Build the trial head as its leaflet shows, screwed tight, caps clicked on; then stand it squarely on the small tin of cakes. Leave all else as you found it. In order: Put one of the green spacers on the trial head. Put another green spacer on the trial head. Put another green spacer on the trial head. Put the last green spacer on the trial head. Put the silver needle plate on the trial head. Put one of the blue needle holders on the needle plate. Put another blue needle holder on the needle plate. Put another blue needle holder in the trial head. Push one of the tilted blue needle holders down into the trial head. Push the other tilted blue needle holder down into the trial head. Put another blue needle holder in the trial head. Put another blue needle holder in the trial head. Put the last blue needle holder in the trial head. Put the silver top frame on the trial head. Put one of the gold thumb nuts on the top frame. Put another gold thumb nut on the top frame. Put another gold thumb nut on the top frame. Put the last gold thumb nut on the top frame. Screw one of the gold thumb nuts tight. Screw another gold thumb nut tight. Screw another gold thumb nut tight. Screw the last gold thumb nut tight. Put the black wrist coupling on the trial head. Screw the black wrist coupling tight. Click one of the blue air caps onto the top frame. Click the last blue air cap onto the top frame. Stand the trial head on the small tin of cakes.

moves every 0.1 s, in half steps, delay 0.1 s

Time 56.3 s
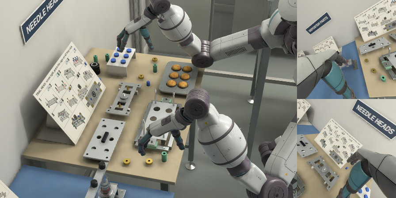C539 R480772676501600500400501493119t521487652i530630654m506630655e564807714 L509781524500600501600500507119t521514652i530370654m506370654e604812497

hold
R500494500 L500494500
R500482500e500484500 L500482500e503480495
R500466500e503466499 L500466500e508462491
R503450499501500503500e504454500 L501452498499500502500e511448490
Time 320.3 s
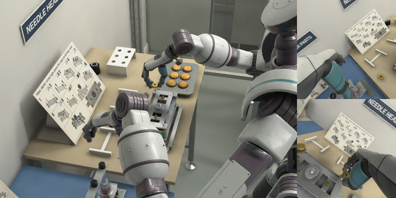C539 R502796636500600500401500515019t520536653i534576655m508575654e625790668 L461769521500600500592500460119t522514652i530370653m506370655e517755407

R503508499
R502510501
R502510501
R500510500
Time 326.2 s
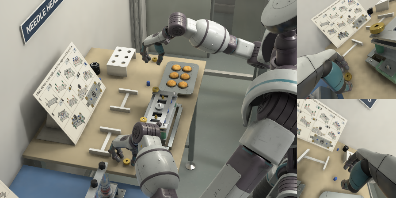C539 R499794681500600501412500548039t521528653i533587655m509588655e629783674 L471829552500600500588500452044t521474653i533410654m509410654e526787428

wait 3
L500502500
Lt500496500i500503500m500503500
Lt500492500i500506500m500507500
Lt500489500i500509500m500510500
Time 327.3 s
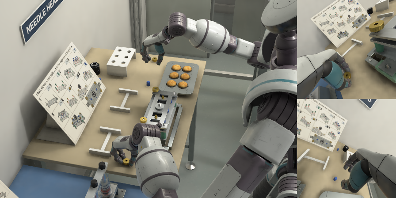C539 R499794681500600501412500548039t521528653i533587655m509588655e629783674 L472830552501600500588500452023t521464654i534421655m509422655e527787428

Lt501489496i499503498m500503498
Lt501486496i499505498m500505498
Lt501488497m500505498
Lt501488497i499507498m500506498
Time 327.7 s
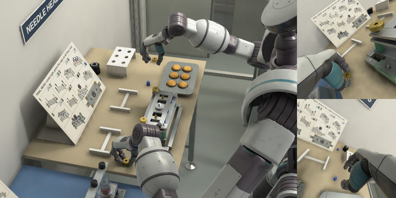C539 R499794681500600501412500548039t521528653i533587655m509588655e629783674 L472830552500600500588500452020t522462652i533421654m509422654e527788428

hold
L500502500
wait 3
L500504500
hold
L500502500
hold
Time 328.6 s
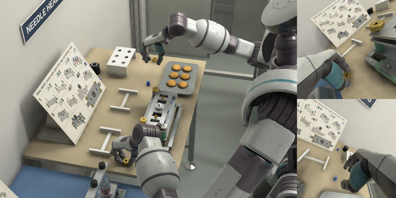C539 R499794681500600501412500548039t521528653i533587655m509588655e629783674 L471830552500600500588500452020t522462652i533421654m509423654e527788428

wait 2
L500478500
L500452500
L499424502
L504410505499502502500
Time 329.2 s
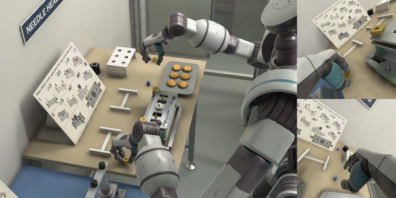C539 R499794681500600501412500548039t521528653i533587655m509588655e629783674 L472825552500600500588500452020t521462653i533421654m509423654e525787428

L512408518500504500500e464478519
L520414532498506499500e459482533
L532428549498510499500e461494553
L543440566500512500500e464504567
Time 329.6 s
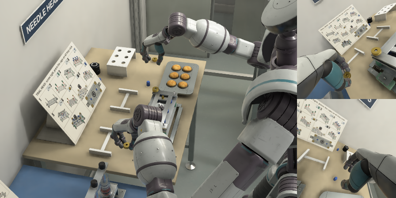C539 R499794681500600501412500548039t521528653i533587655m509588655e629783674 L474806556500600500586501450020t521462653i533421654m509423654e518782432

L550452577500514500500e466508578
L552452581500516500500e465504587
L554452582498516499500e467502591
L555456581498514499500e473502594
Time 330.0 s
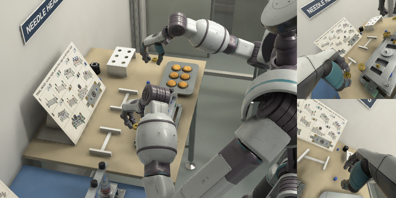C539 R499794681500600501412500548039t521528653i533587655m509588655e628783674 L484795571499600500581501441020t521462653i533421654m509423654e511784448

L554458582500514500500e475498594
L556468584501516498500
L556482584501516498500
L556498584501516498500
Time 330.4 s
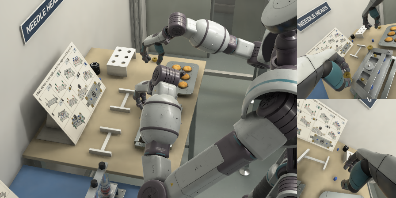C539 R499794681500600501412500548039t521528653i533587655m509588655e628783674 L496786589500600500574500432020t521462653i533421654m509423654e506784469

L556512586500516500500
L556522586500516500500
L559526586502518501500e509508570
L557528585503518499500e512506567
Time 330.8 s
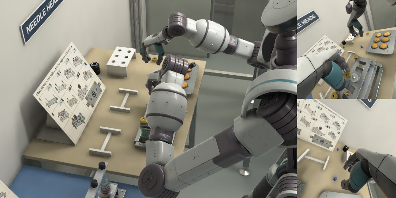C539 R499794681500600501412500548039t521528653i533587655m509588655e628783674 L508788608500600499565499424020t522462653i533421654m509423654e506786487

L554526582503516499500e516506567
L551522576503514499500
L540518559502510501500
L528516542502508501500
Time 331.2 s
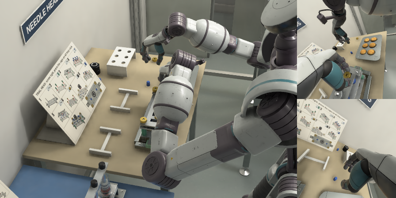C539 R499794681500600501412500548039t521528653i533587655m509588655e628783674 L520793626500600499555500417020t522462653i533421654m509423654e509787502

L513508520
L504502505501502498500
Lt501489497m499506497
hold
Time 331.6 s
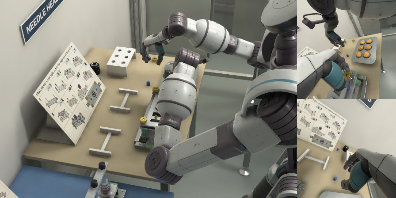C539 R499794681500600501412500548039t521528653i533587655m509588655e629783674 L524795632500600500552500415020t522462653i533421654m509423654e511787507

hold
hold
hold
L500500500
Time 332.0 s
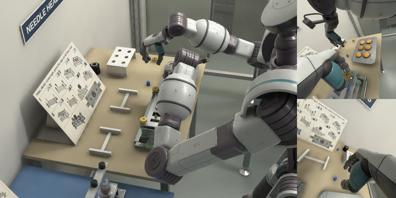C539 R499794681500600501412500548039t521528653i533587655m509588655e629783674 L524795632500600500552500415019t522462653i533422654m508423653e511787507

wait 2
L500502500
L500506500
L500510500
L500510500
L500508500
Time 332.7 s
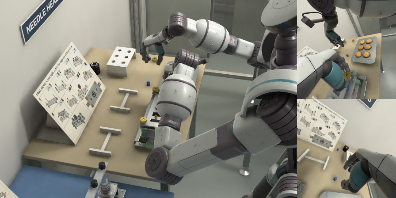C539 R499794681500600501412500548039t521528653i533587655m509588655e629783674 L524797632500600500552500415019t522462653i533422654m508423653e511788506

L500508500
L500510500
L500510500
L500510500
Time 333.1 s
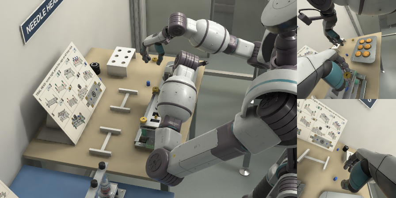C539 R499794681500600501412500548039t521528653i533587655m509588655e629783674 L524799632500600500552500415019t522462653i533422654m508423653e512789506

L500510500
L500510500
L500508500
L500508500
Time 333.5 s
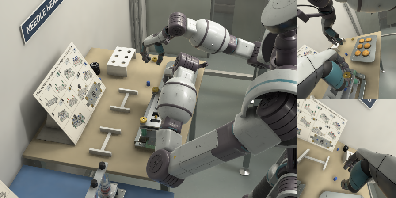C539 R499794681500600501412500548039t521528653i533587655m509588655e629783674 L524801632500600500552500415019t521463653i533422654m508424653e513790505

L500500500
hold
hold
hold
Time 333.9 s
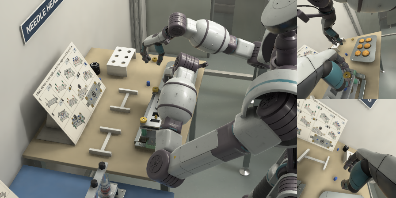C539 R499794681500600501412500548039t521528653i533587655m509588655e629783674 L524801632500600500552500415019t521463653i533422654m508424653e513790505

hold
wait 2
Re493514488
Re483534470
Re479544458
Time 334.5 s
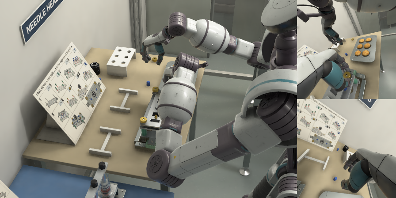C539 R499794681500600501412500548039t521528653i533587655m509588655e628784673 L524801632500600500552500415019t521463653i533422654m508424653e513790505

R502500501e476544456
Re473542454
R503504499e471540453
Re476530463
